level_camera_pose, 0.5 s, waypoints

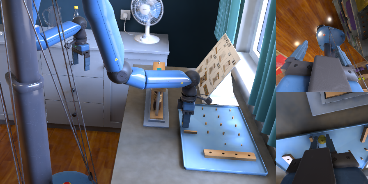R 253 800 1224, 0 100 1, 7 -1 100, 27. L -273 687 1575, 0 100 0, 68 0 -73, 94. Base. Camera 832, 2 47 88, 100 -4 0
R563700556500600501507499600027 L432672644500600500568500427094 B500500500

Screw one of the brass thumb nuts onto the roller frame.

R553666592504600502476500597001
